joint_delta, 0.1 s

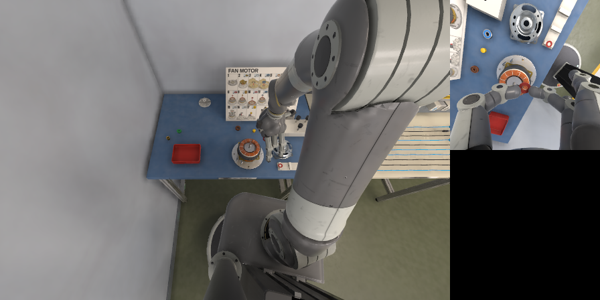R joints -31 16 -21 130 -2 42 141, 449 80 198, 0 -1 -100, -85 -53 0, 13, tips 0 -20 158, 30 95 177, 0 17 160, -30 95 176. Torso joints 873. Base. Camera 3 171 873, 46 10 -88, 21 -98 0

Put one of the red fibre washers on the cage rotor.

R469511523482501508508487t500505498i500500500m500492496r500500500
